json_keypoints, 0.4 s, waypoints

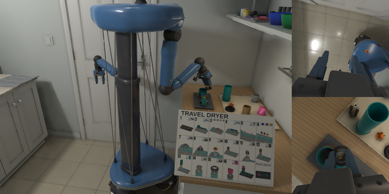R 418 -352 955, 48 -19 -86, -19 -97 11, 25. L 80 564 849, 0 0 -100, 50 -87 0, 56. Base. Camera -1067 -945 1547, 70 58 -42, 64 -77 0
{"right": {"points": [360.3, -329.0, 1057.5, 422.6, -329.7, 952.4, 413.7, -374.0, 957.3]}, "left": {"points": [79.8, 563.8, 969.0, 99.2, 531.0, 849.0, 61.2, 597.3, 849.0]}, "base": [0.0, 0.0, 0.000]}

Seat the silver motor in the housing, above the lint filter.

{"right": {"points": [372.5, -287.2, 1035.4, 434.0, -297.7, 932.4, 431.0, -317.4, 934.6]}, "left": {"points": [79.8, 563.6, 969.2, 99.3, 530.7, 849.2, 61.3, 597.0, 849.2]}, "base": [-0.1, -0.1, 0.000]}
